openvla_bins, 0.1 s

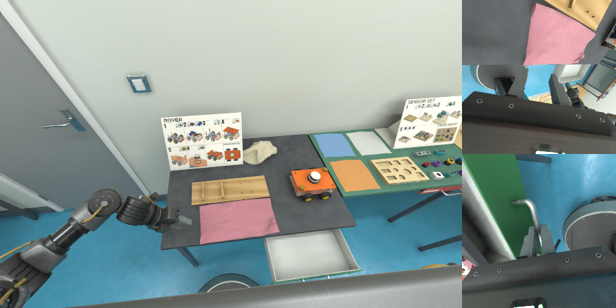R 364 553 736, -6 17 98, 11 98 -17, 10. L -183 271 690, 56 47 68, 82 -45 -35, 41. Base. Head -5 50. Camera 1629, 0 -64 -77

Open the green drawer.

128 129 127 128 128 128 0 128 128 128 128 128 128 95 128 128 128 128 128
